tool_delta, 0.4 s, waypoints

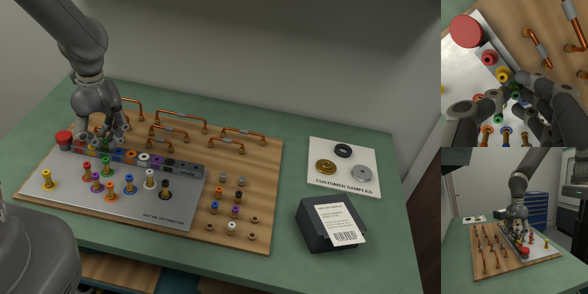R -239 675 781, 5 100 4, 76 -6 64, 12, tips 0 -17 176, 30 9 177, 0 18 178, -30 6 177. Base. Camera 758, 6 65 75, 100 -9 0

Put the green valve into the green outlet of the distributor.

R500500502500500500488t500503499i500500500m500495498r500501501
